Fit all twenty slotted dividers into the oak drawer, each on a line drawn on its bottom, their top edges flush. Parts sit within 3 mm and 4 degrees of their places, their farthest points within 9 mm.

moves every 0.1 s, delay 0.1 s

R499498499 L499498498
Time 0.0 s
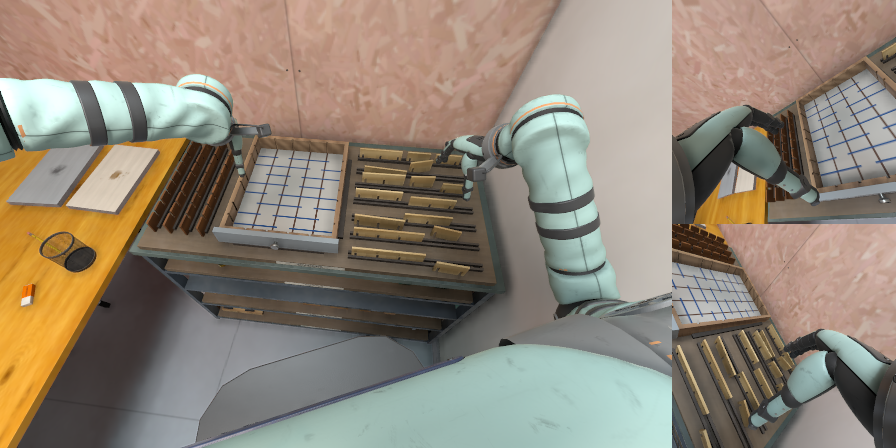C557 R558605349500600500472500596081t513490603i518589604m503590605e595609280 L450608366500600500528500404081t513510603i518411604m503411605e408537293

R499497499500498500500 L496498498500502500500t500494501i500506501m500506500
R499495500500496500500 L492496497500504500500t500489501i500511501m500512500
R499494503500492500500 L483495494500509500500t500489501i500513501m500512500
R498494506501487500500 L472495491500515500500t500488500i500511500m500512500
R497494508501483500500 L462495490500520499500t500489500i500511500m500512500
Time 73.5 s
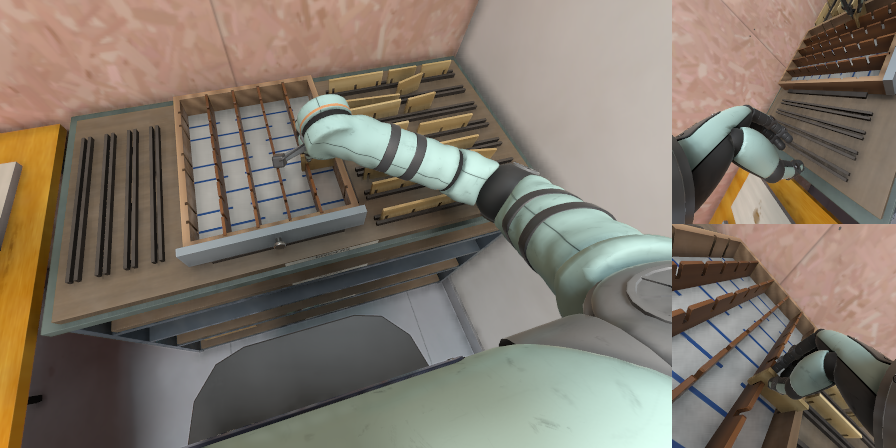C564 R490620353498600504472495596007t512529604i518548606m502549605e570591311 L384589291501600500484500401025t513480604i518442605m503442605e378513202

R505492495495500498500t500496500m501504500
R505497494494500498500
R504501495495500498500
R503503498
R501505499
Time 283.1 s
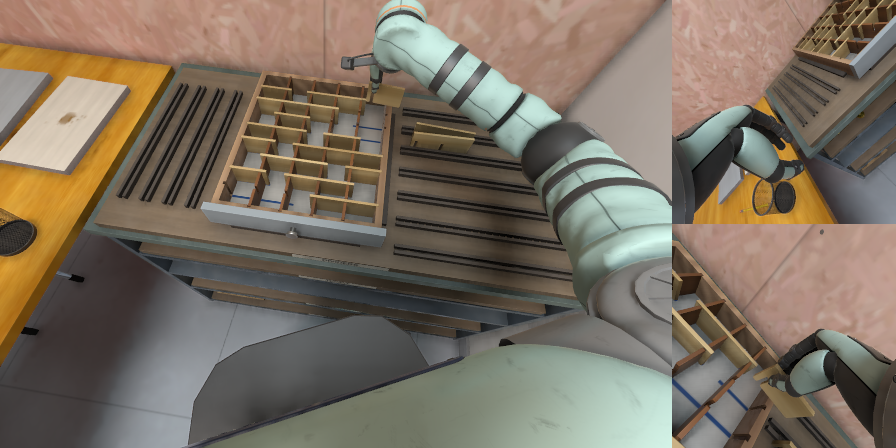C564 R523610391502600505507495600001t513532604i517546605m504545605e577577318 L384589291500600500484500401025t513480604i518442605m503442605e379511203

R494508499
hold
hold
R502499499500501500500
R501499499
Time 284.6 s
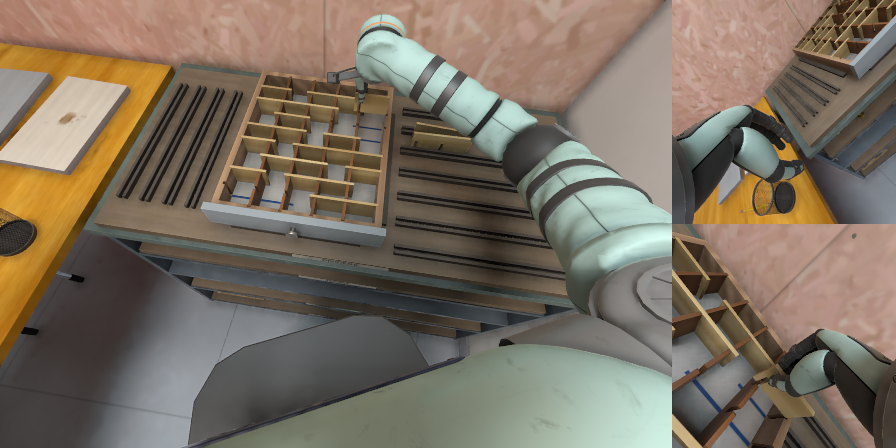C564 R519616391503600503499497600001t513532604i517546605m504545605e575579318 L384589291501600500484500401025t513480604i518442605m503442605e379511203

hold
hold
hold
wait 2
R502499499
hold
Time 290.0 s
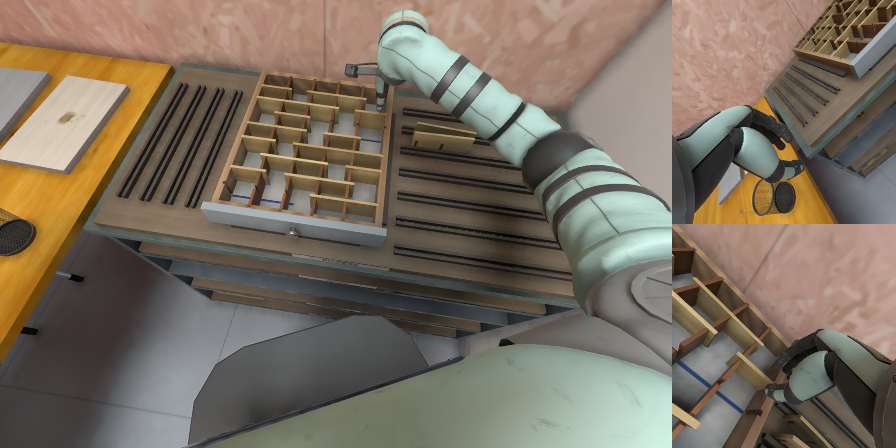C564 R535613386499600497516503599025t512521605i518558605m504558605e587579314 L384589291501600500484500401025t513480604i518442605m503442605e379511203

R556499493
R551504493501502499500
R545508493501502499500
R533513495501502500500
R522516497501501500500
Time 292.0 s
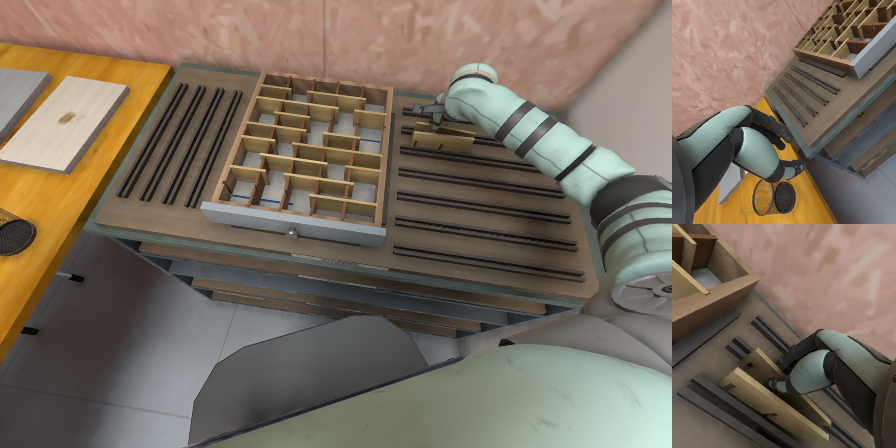C564 R564629383500600500521500598004t512531605i518547606m504546606e604582300 L384589291500600500484500401025t513480604i518442605m503442605e378511203

Rt501513495i499493497m500496498
Rt502520492i499489494m500494497
Rt502521491i499489494m500494497
Rt503522491i499487493m500492496
Rt504521492
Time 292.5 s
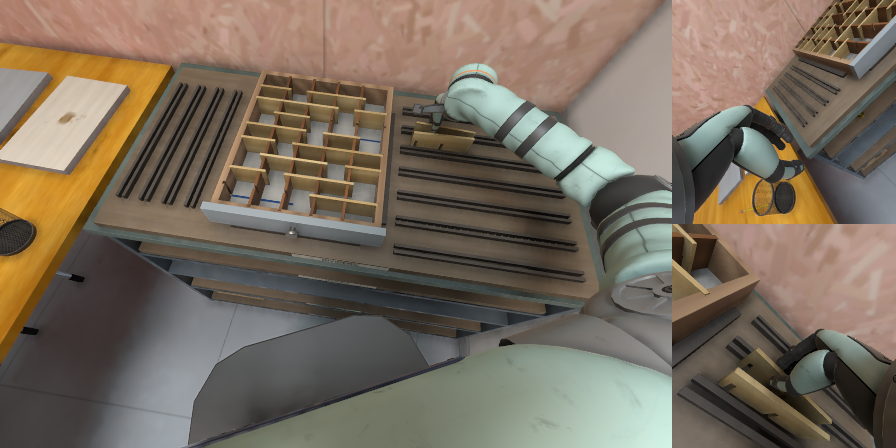C564 R564630383500600500521500598001t512532604i519545606m503546605e604582300 L384589291500600500484500401025t513480604i518442605m503442605e378511203

Ri498489495
hold
hold
Rt502520492i498488495
hold
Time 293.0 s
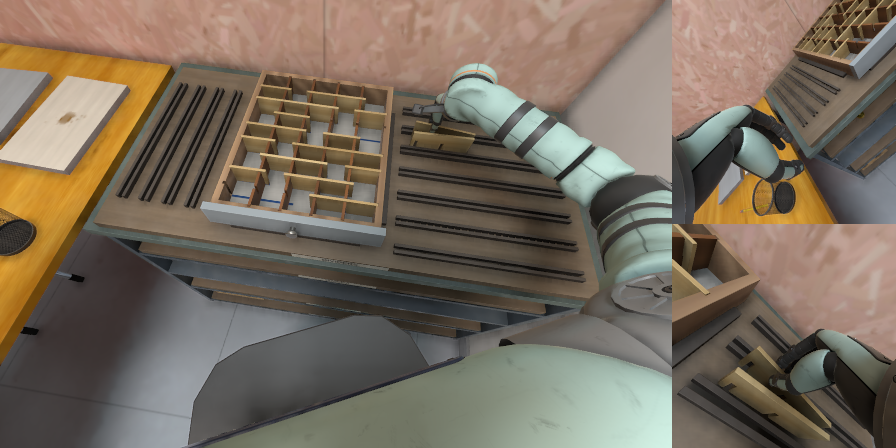C564 R564630383500600500521500598000t513533605i518546606m502546605e604582300 L384589291500600500484500401025t513480604i518442605m503442605e378511203

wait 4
R501495499500498500500
R501490499500496500500
R500482499500495500500
R500474499500494500500
R500465499
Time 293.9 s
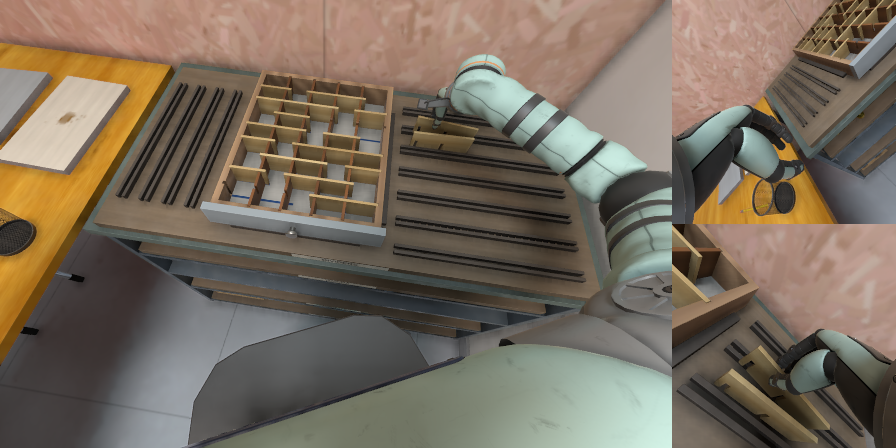C564 R564624383501600500515500599000t513533605i518546606m502546605e606579300 L384589291500600500484500401025t513480604i518442605m503442605e378511203

R498460499
R486463499500499500500
R471470499501499500500
R455480499501499500500
R445489499501498500500
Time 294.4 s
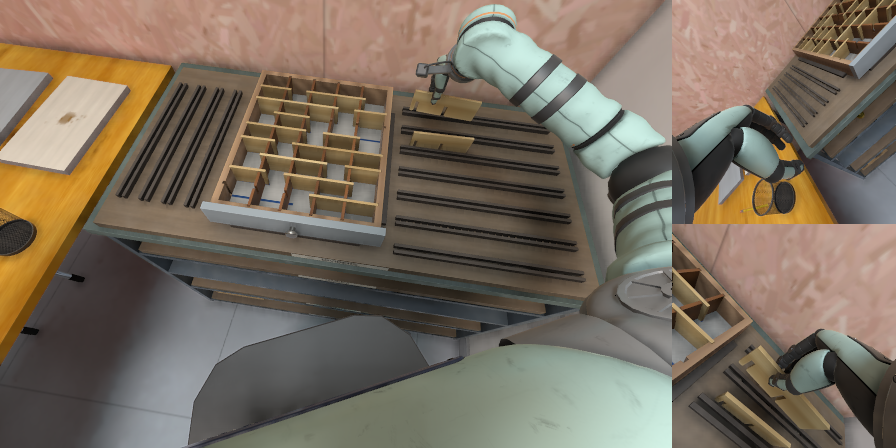C564 R555607383501600501512499599000t513533605i518546606m502546605e605573305 L384589291500600500484500401025t513480604i518442605m503442605e378511203

R440496499502497499500
R439500498
R442503498502498500500
R447505498502498500500e459505514
R457508498501498500500e466503510
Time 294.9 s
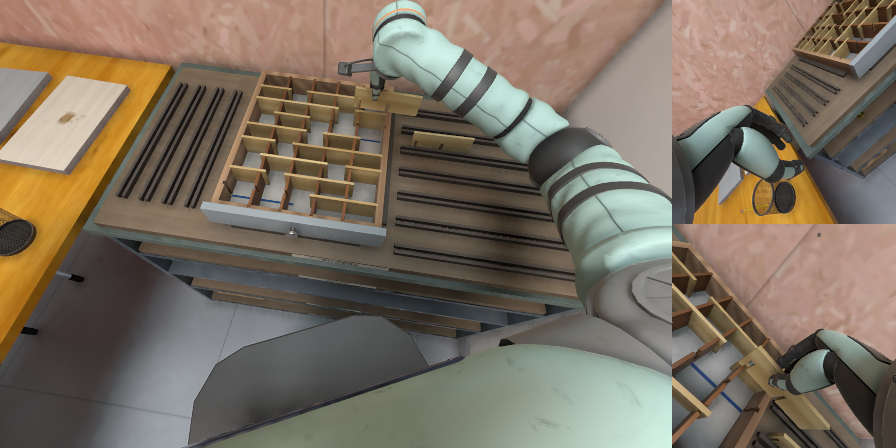C564 R522607382502600504508496600000t513533605i518546606m502546605e584577316 L384589291500600500484500401025t513480604i518442605m503442605e379511203

R467509499501498500500
R481509499
R493508499
R500505499
hold
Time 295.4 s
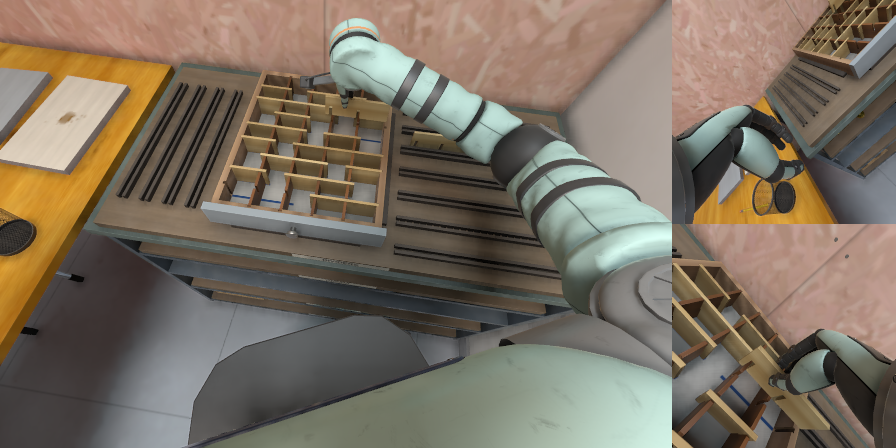C564 R510612382502600505506495600000t513533605i518546606m502546605e572580318 L384589291501600500484500401025t513480604i518442605m503442605e379511203

hold
hold
R501502498499500500500
R501505498498500500500
R501505499498501500500
R501503499498501500500
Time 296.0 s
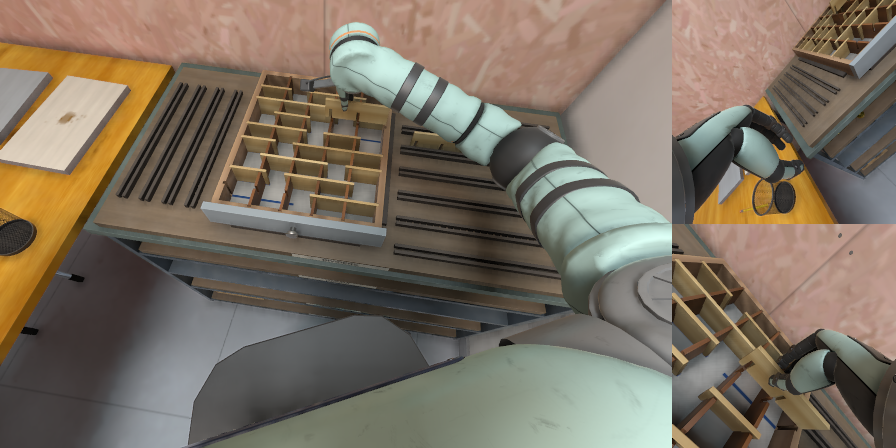C564 R510614382502600503506497600000t513533605i518546606m502546605e571580318 L384589291501600500484500401025t513480604i518442605m503442605e379511203

R501502499
R501502499
R502502499
R503502499
hold
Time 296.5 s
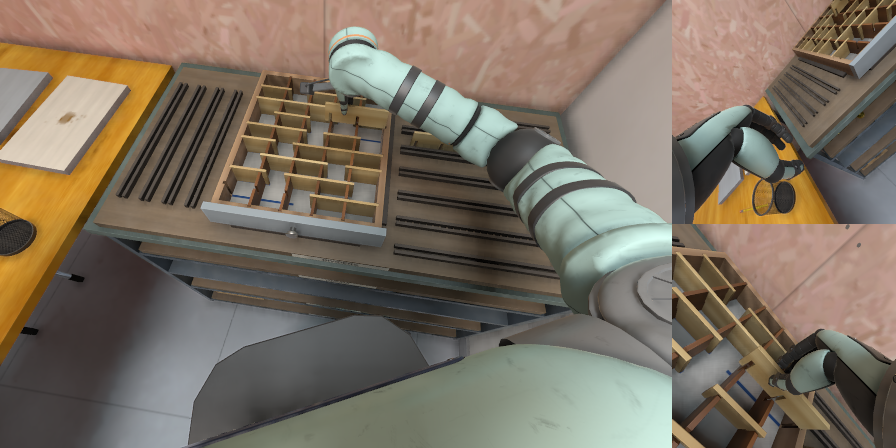C564 R510616382502600501507499600000t513533605i518546606m502546605e571581318 L384589291501600500484500401025t513480604i518442605m503442605e379511203

hold
hold
R501501499
R501504499
R501507499
R502510499
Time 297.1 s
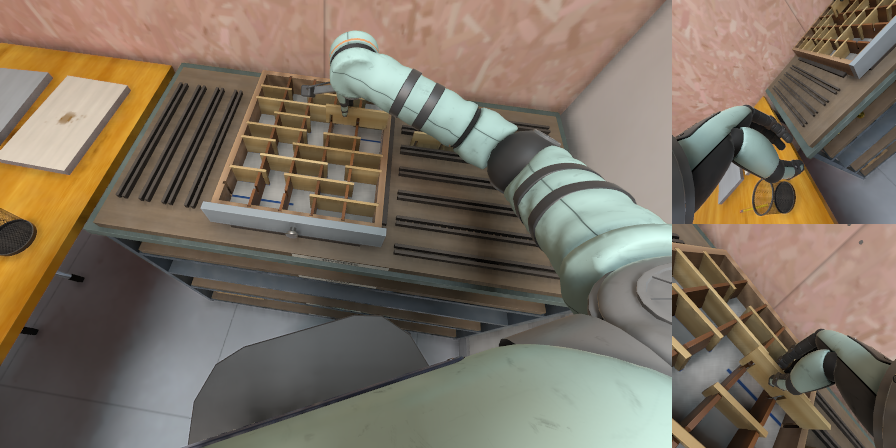C564 R510617382502600501506498600000t513533605i518546606m502546605e571581318 L384589291501600500484500401025t513480604i518442605m503442605e379511203

R502513500
R501514500
R501514499
R501514499
R501513499
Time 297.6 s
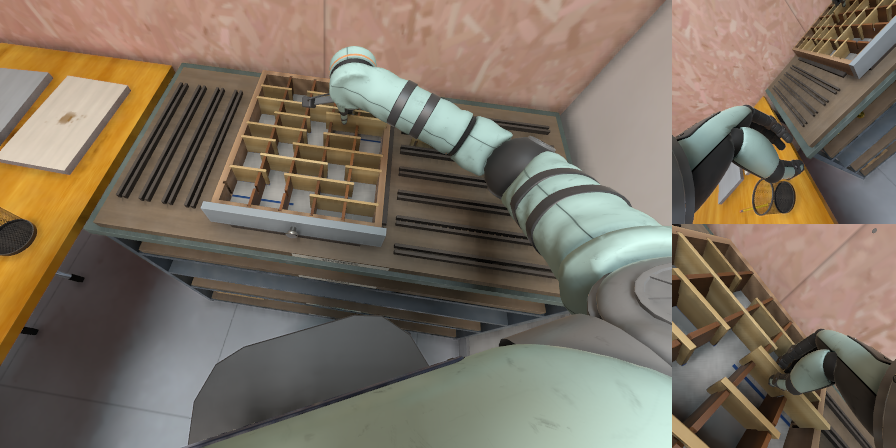C564 R510624382502600501506498600000t513533605i518546606m502546605e571584317 L384589291501600500484500401025t513480604i518442605m503442605e379511203

R501511499
R501508499
R501505499
R501504499
hold
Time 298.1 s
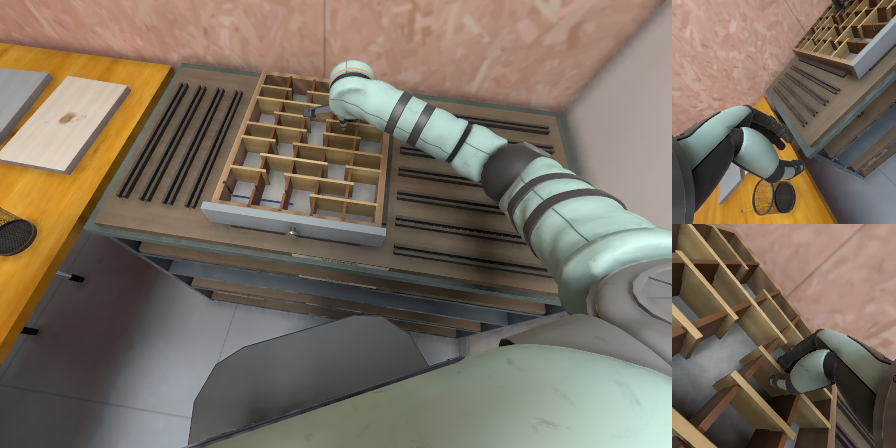C564 R510629382502600502507498600000t513533605i518546606m502546605e570585316 L384589291501600500484500401025t513480604i518442605m503442605e379511203

hold
R501502500t502510497i499494498m501496498
R501501499t500501500i500501500m500500501
R501500499t500499500m500501500
R501497499t500499500i500502500m500502500
R501490499t500498499m500502499
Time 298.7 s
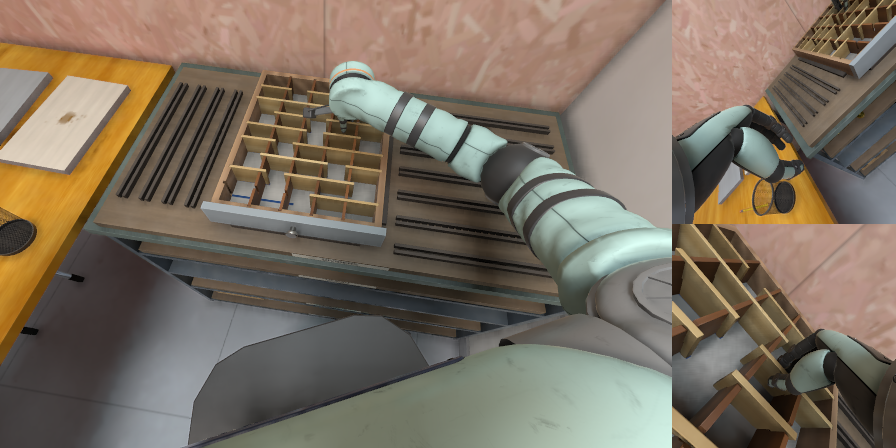C564 R510629382503600501506499600004t513531605i518548606m502547606e570585316 L384589291501600500484500401025t513480604i518442605m503442605e379511203

R502483499t500498500i500503500m500503500
R504475499t500492500i500507500m500507500e503490505
R507470498t500491500i500509500m500509500e507487506
R521472497500501500500m501507500
R537477496m501504500
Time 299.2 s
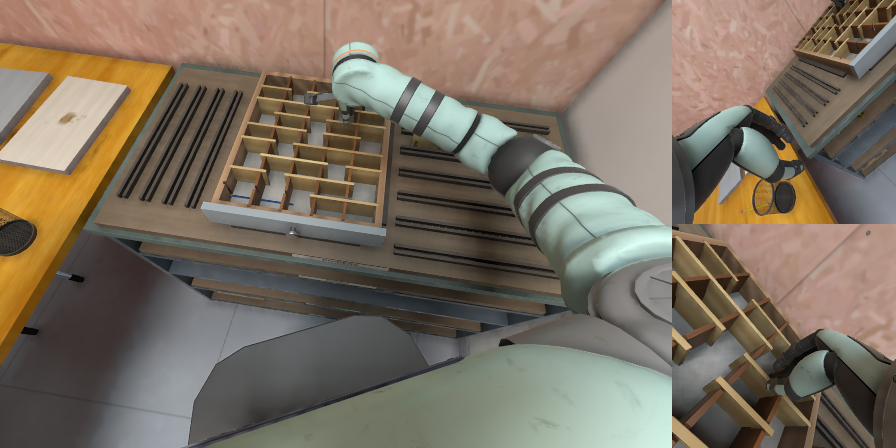C564 R513618381502600502507498600020t513523605i518556606m502555605e575581317 L384589291501600500484500401025t513480604i518442605m503442605e379511203

R550485494499501501500
R558491493499502501500
R560496492499502501500
R558501492499502501500
R554506493
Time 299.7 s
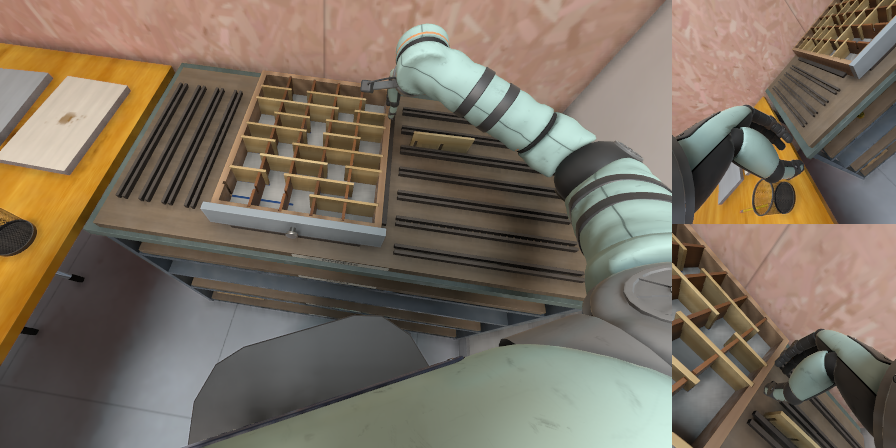C564 R541613378501600501510499600025t513521605i518558606m503558605e600577307 L384589291501600500484500401025t513480604i518442605m503442605e378511203

R547510494
R535514496499501500500
R523517497
R512515498500501500500
R504509499
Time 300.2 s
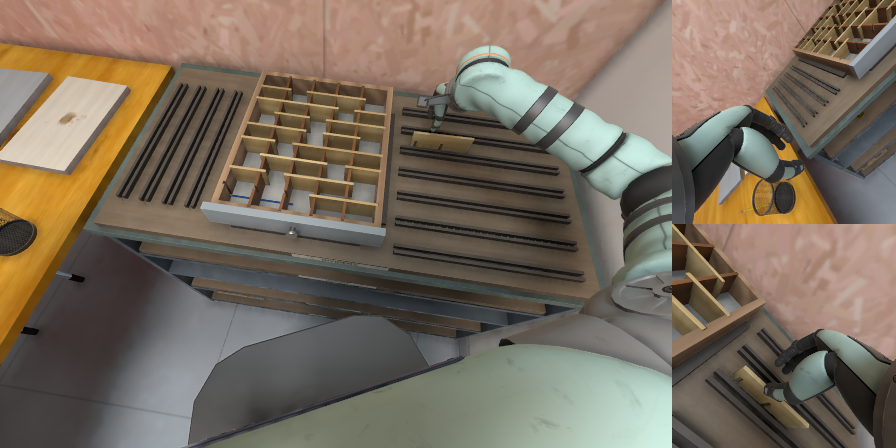C564 R561620376500600500511500599025t513521605i518558606m503558605e610576298 L384589291501600500484500401025t513480604i518442605m503442605e378511203

R501504499
hold
hold
hold
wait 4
R500503500t500507500i499493500m500494500
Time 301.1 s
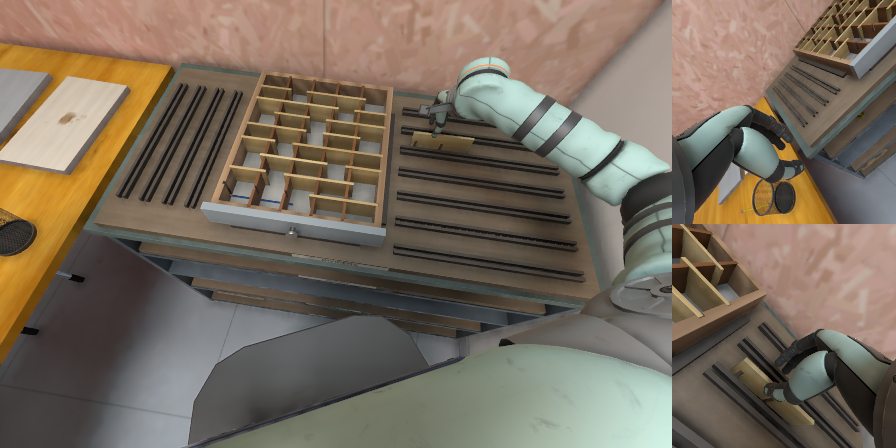C564 R561622376500600500512500599025t513521605i518558606m503558605e610577298 L384589291500600500484500401025t513480604i518442605m503442605e378511203

R500508500
R501511499t500507500i500492500m500494500
R501512499t500506499i500492499m500494499
R501510499t499505499i500492499m500494499
R501507499t499505500i500493500m500495500
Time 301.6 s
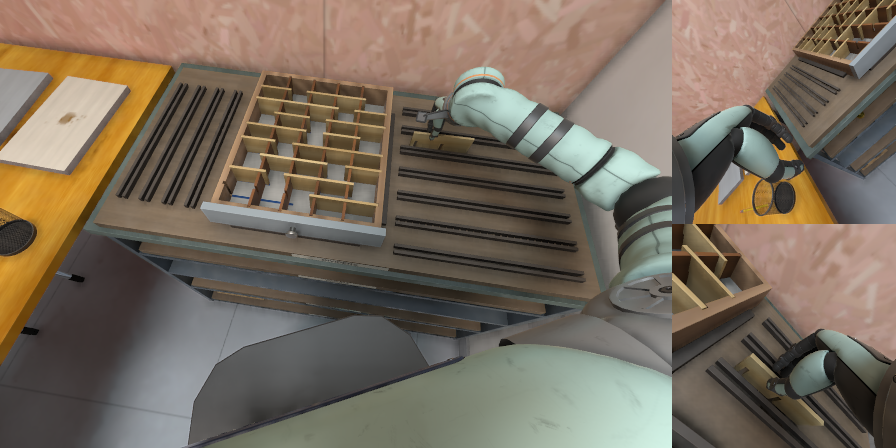C564 R561627376500600500512500599009t513529605i518549606m503550605e609579297 L384589291500600500484500401025t513480604i518442605m503442605e378511203

Rt500499500i500497500m500496500
R500501499i500500499m500495500
Rt501508497i499494497m500499499
Rt502517494i499490496m500498498
Rt502522491i499487495m501497497
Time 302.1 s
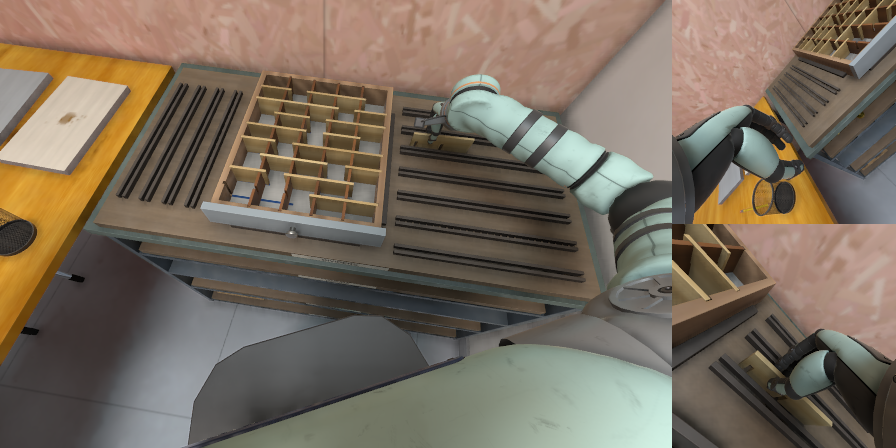C564 R561630376500600500512500599004t513529605i518545605m503545605e608580297 L384589291500600500484500401025t513480604i518442605m503442605e378511203

Rt502520492m501495497
Rt502518493
Rm500494497
Rt503518493
Ri497490496
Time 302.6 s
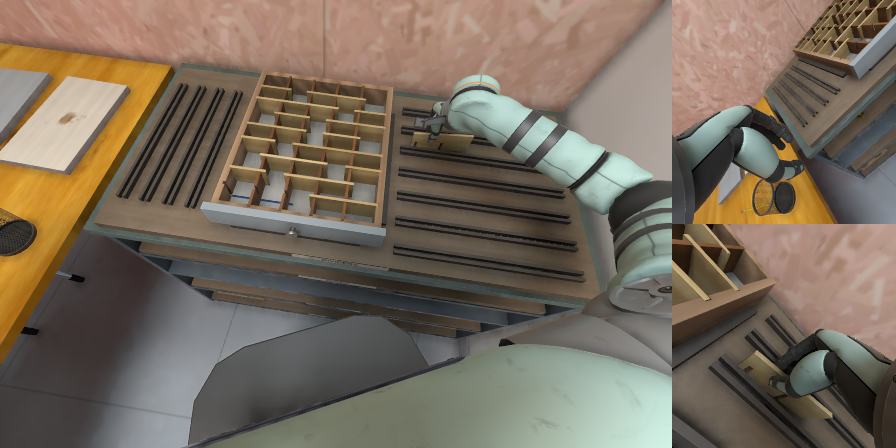C564 R561630376500600500512500599001t513532604i519544606m504546605e608580297 L384589291500600500484500401025t513480604i518442605m503442605e378511203

hold
hold
Rt503517493
Ri500488495
hold
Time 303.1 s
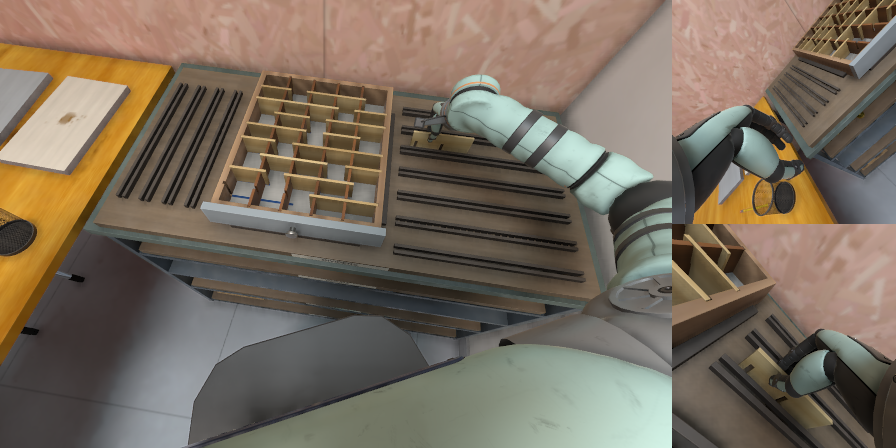C564 R561630376500600500512500599001t513533604i517546606m503546605e608580297 L384589291500600500484500401025t513480604i518442605m503442605e378511203

hold
hold
hold
R500493499
R500485499501499500500
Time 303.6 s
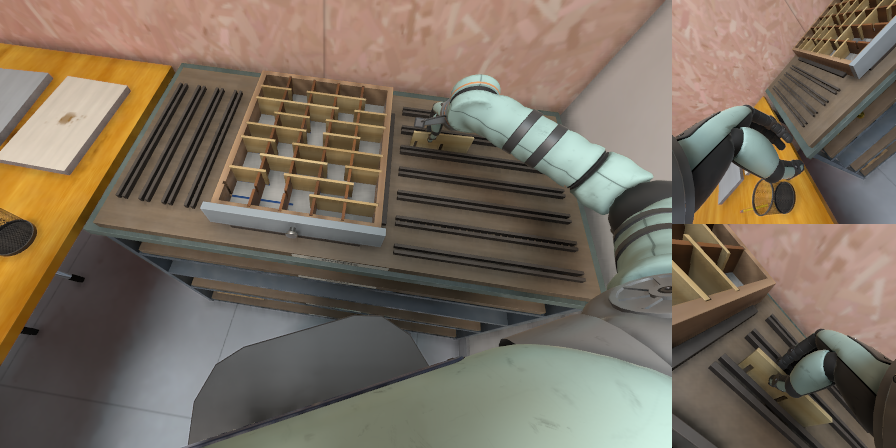C564 R561629376500600500512500599001t513532604i519545606m504546605e608580297 L384589291500600500484500401025t513480604i518442605m503442605e378511203

R501473499
R500463498500498500500
R497459497499496500500
R492460495499491500500
R481469491500480500500
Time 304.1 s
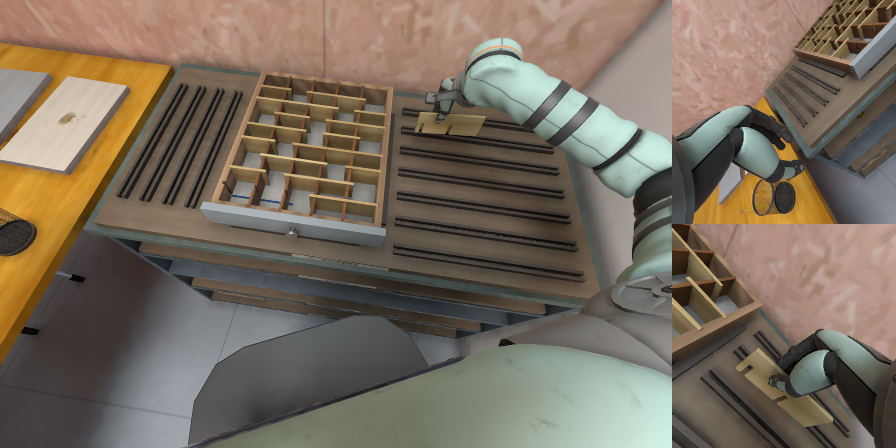C564 R560611375500600500504500600001t513532604i519545606m504546605e612571299 L384589291500600500484500401025t513480604i518442605m503442605e378511203

R470479486500470500500
R465487483499465501500
R462493482499462501500
R461497481499461501500
R462499481499461501500
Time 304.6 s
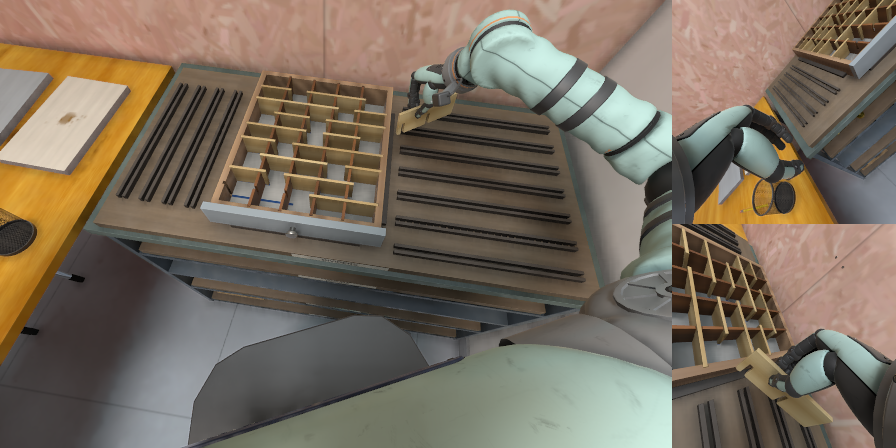C564 R543604368500600500448500586001t513532604i519545606m504546605e612569301 L384589291500600500484500401025t513480604i518442605m503442605e378511203

R462500482499461502500
R461501482499461502500
R461501481500461502500
R461500481500462502500
R462500481499462501500
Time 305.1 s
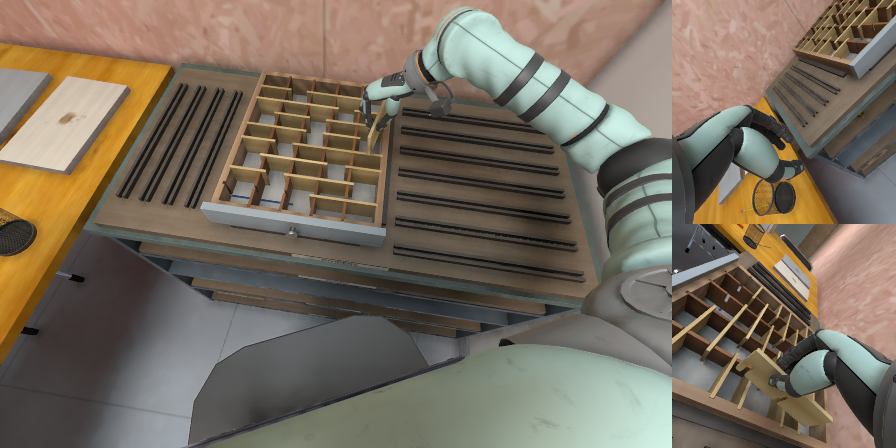C564 R519605357499600498402499522001t513532604i519545606m504546605e599573310 L384589291500600500484500401025t513480604i518442605m503442605e378511203

R462500481499462501500
R462500482500462502500e456507520
R462499482500462502500
R462499481500462502500
R462500481500462502500
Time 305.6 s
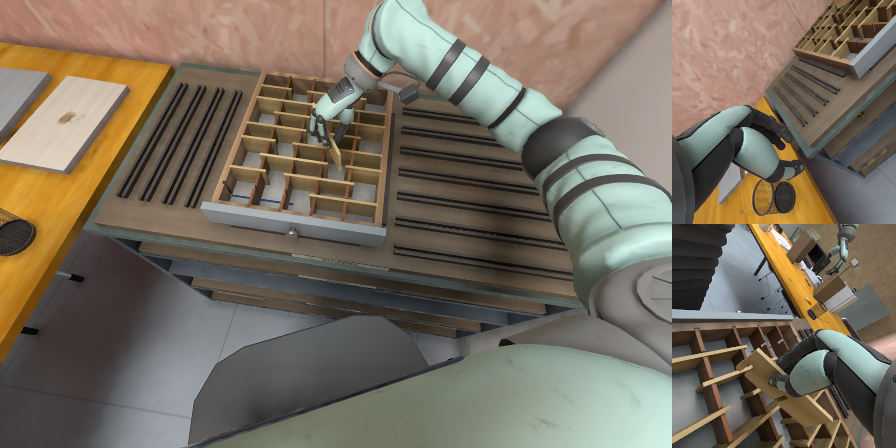C564 R498606347498600496413497450001t513532604i519545606m504546605e575575320 L384589291500600500484500401025t513480604i518442605m503442605e379511203

R463500482501462502500
R463500482501462502500
R465502482501464502500
R467504483501467502500
R473505486500472501500
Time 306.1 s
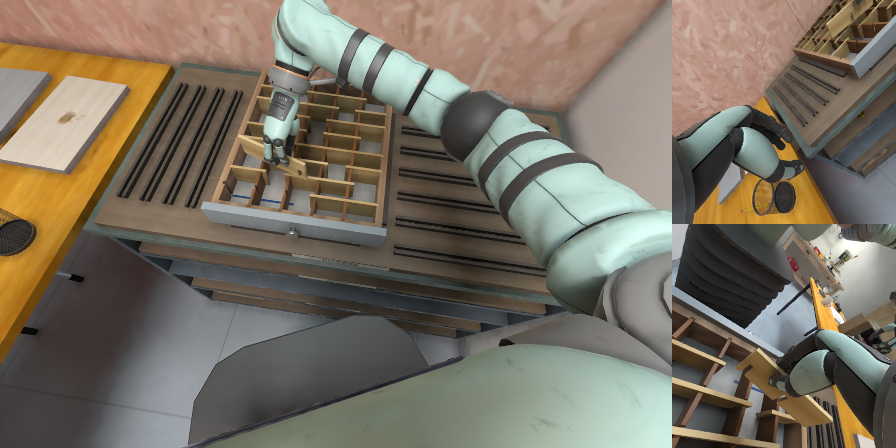C564 R478608337497600495466495406001t513532604i519545606m504546605e545570323 L384589290500600500484500401025t513480604i518442605m503442605e379511203

R480507489500479501500
R489508493501488501500
R497508497501494501500
R500504499
R501500499
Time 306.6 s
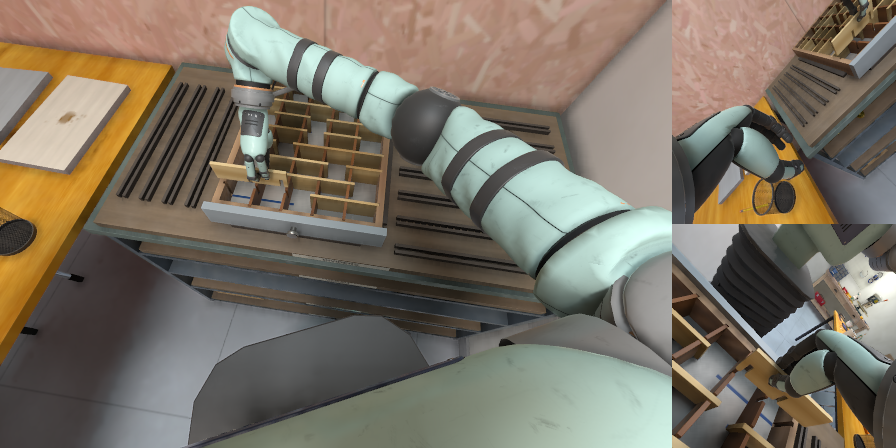C564 R472612334497600495488494401001t513532604i519545606m504546605e533568320 L384589291501600500484500401025t513480604i518442605m503442605e379511203

hold
hold
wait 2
R503498499
hold
hold
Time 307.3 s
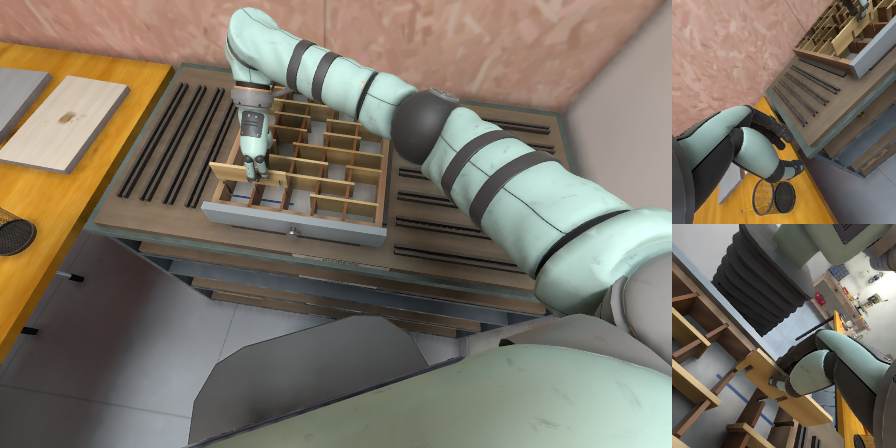C564 R472612334497600495488495401001t513532604i519545606m504546605e533569321 L384589291501600500484500401025t513480604i518442605m503442605e379511203

hold
R503503500497502499500
R504506500494503498500
R504505500495502498500
R503503500497501499500
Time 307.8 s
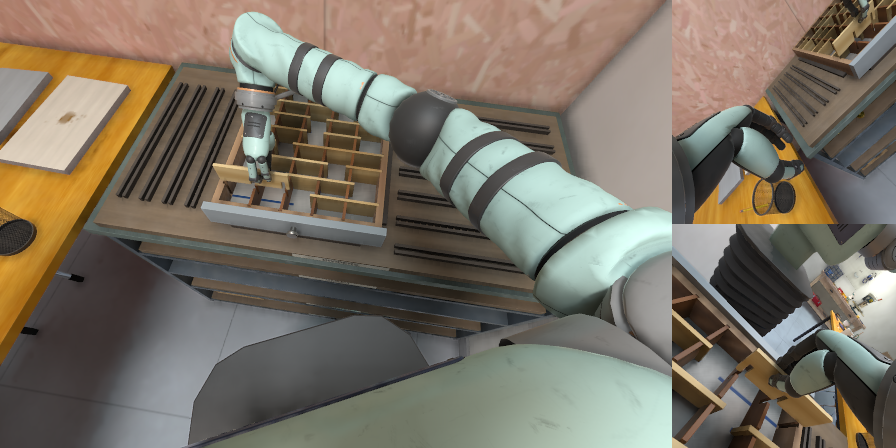C564 R473614334499599489485489402001t513532604i519545606m504546605e531569320 L384589291501600500484500401025t513480604i518442605m503442605e379511203

R502502499
R501502499
R500502499
R500502499
hold
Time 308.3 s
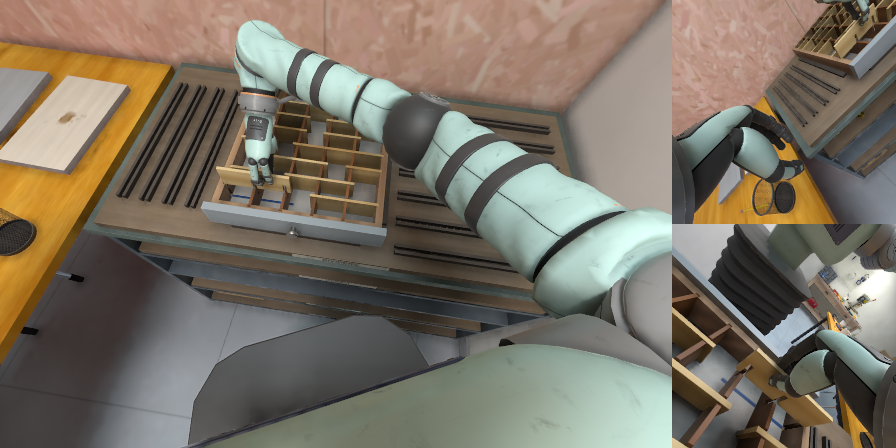C564 R473616334500599488485488402001t513532604i519545606m504546605e530569319 L384589291501600500484500401025t513480604i518442605m503442605e379511203

hold
R502501499
R502504499
R501507499
R501510499
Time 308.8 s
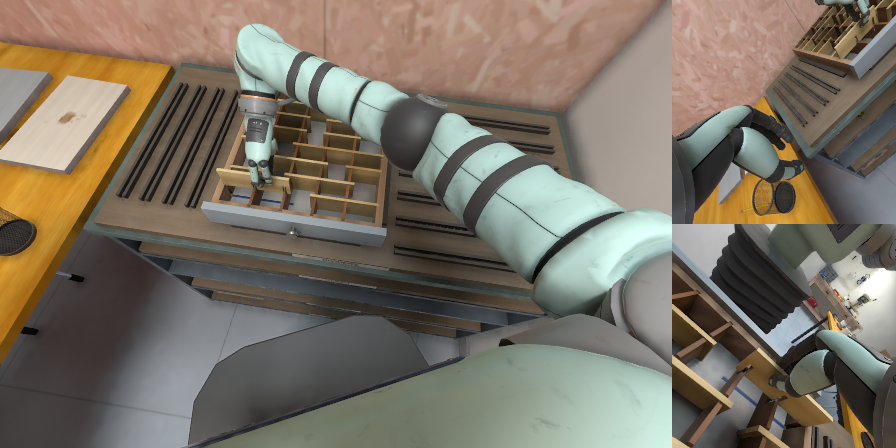C564 R473618335500599488485488402001t513532604i519545606m504546605e530570319 L384589291501600500484500401025t513480604i518442605m503442605e379511203

R501511499
R502512499
R502513499
R501513499
R501511499
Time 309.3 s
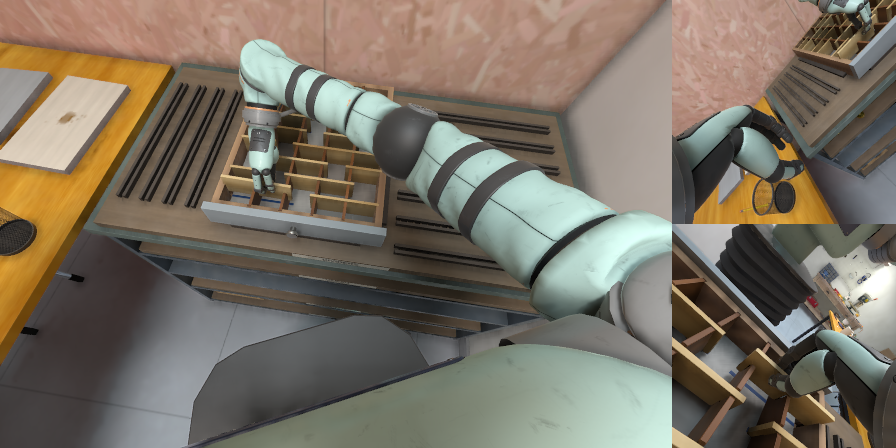C564 R473625335500599487485487402001t514532604i519545606m504546605e526572316 L384589291501600500484500401025t513480604i518442605m503442605e379511203

R501509499
R502507499
R502505499
hold
hold
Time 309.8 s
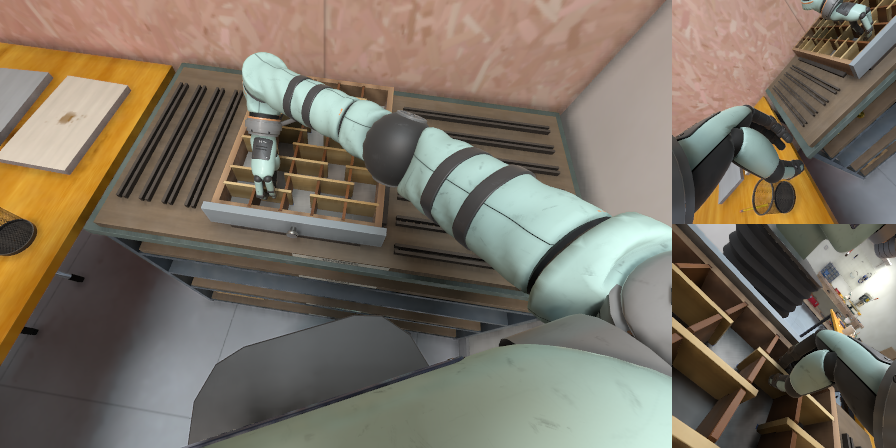C564 R472629335499599488485488402001t514533604i519545606m504546605e524572315 L384589291501600500484500401025t513480604i518442605m503442605e379511203

hold
Rt501508497i499494498m500497499
R502500499t500499500i500499500m500499500
R502499499i500501500m500501500
R501497498t500498500i500501500m500501500
R502491498t500498500i500502499m500502499
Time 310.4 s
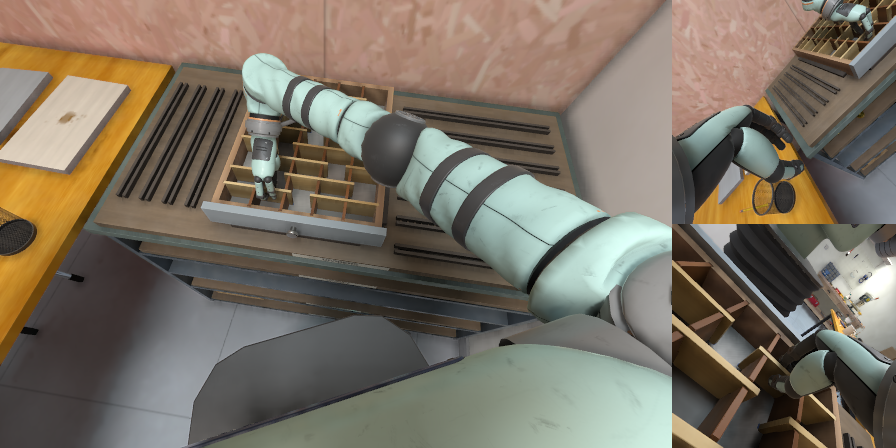C564 R473629335500599488485488402004t514531604i519547607m503548605e524573315 L384589291501600500484500401025t513480604i518442605m503442605e379511203

R502483499t500498500i500502500m500503500
R504474499500502500500t500492500i500510499m500508500
R509466499500505500500t500486500i499514499m500513500
R522465501500513499500t499482500i499517499m500516500
R535468502500522498500t499484500i499515500m500515500
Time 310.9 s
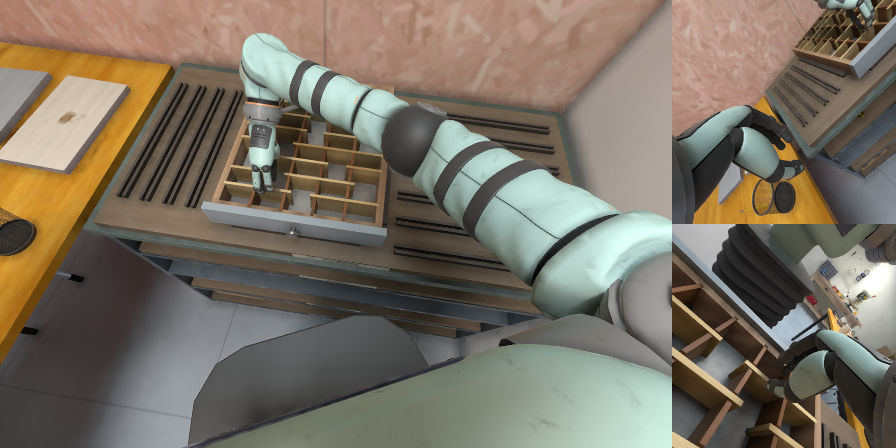C564 R475617335499599489479489403026t513521604i518558605m503558605e539572321 L384589291501600500484500401025t513480604i518442605m503442605e379511203

R544473502500527497500t499490500
R547478503500529497500
R547481503500531497500
R547483503501531497500
R548485503501531497500
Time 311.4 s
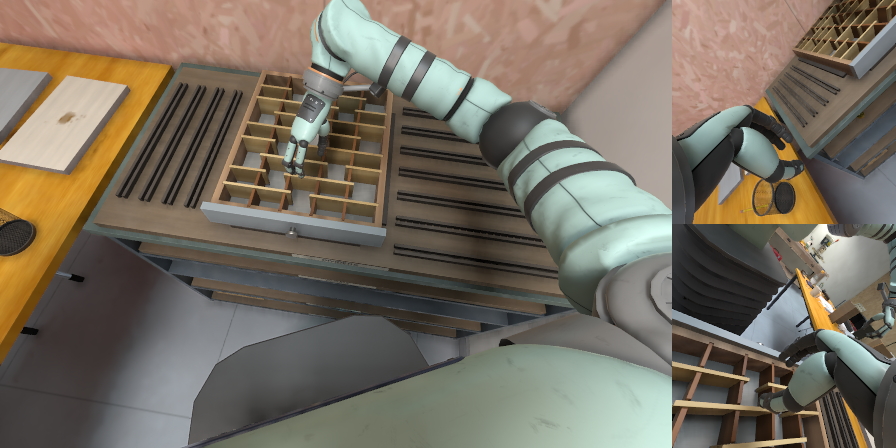C564 R496605337499600491436493423050t512508604i518570605m503571605e569573322 L384589290501600500484500401025t513480604i518442605m503442605e379511203

R548486504500531497500
R548487504500530498500
R548488504501530498500e551490471
R547488504501531498500e547487468
R547488504501531498500e545482466
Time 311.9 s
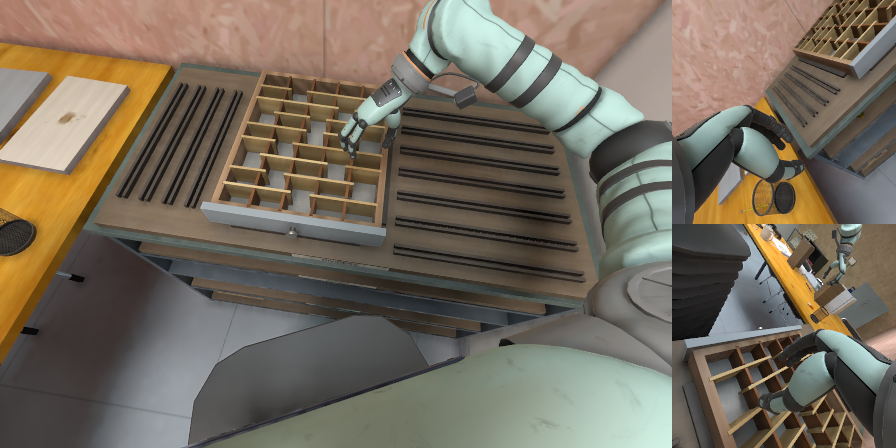C564 R524598340499600494402498478051t512508604i518570605m503571605e606567306 L384589291501600500484500401025t513480604i518442605m503442605e378511203

R547489503502530498500
R547490503501530498500
R548490504501531499500
R547491504502531499500
R545491503501529499500e520463463
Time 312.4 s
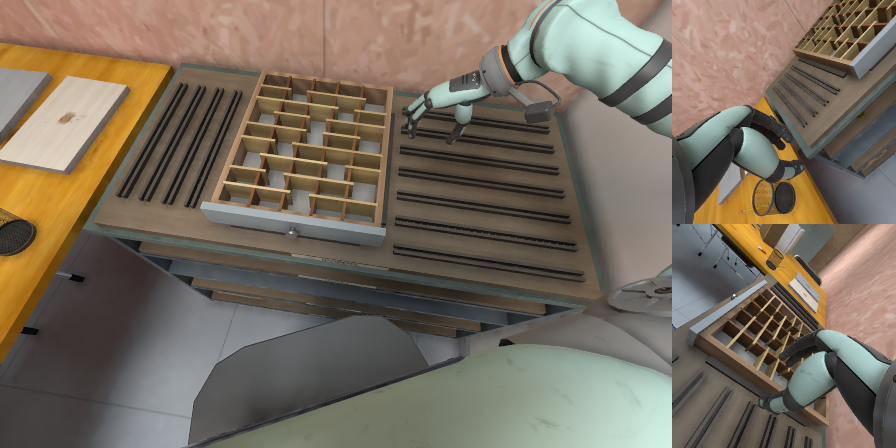C564 R547593342499600497405500531051t512508604i518570605m503571605e624554289 L384589291501600500484500401025t513480604i518442605m503442605e378511203

R540492502501526499500e513469467
R531494501501520499500e507482477
R523496501501515499500
R518497501501512499500
R516496501500510500500
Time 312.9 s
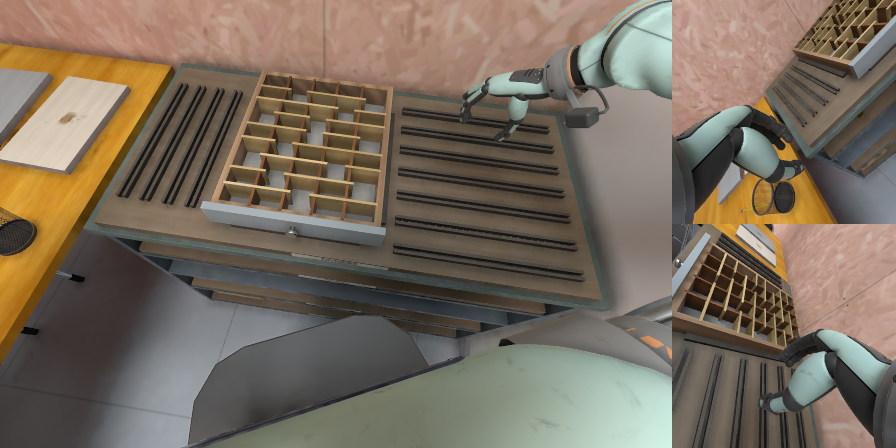C564 R567589344499600500429500570051t512508604i518570605m503571605e631542272 L384589291501600500484500401025t513480604i518442605m503442605e378511203

R510497500500506500500
hold
R501499498
hold
R500499499
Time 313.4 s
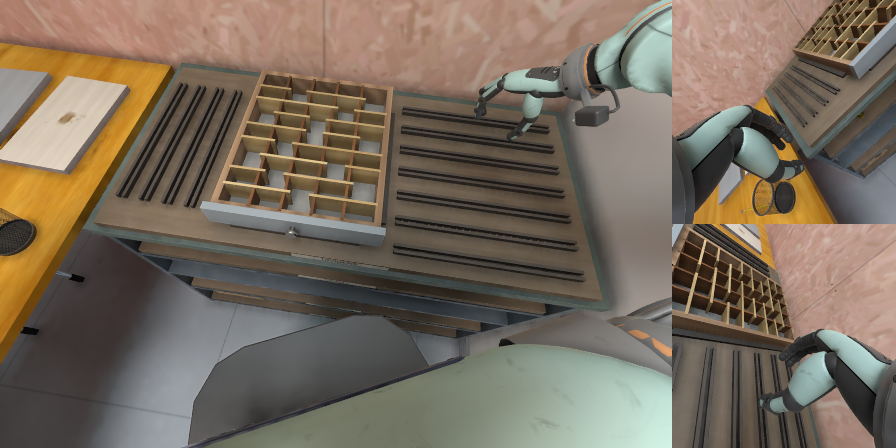C564 R571588345500600500434500575051t512508604i518570605m503571605e632543270 L384589291500600500484500401025t513480604i518442605m503442605e378511203

hold
hold
hold
hold
hold
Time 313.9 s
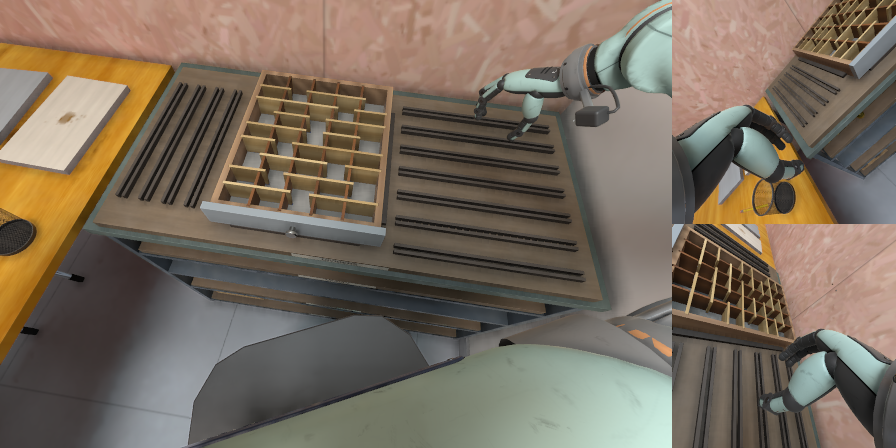C564 R571588345500600500434500575051t512508604i518570605m503571605e632543270 L384589291500600500484500401025t513480604i518442605m503442605e378511203

hold
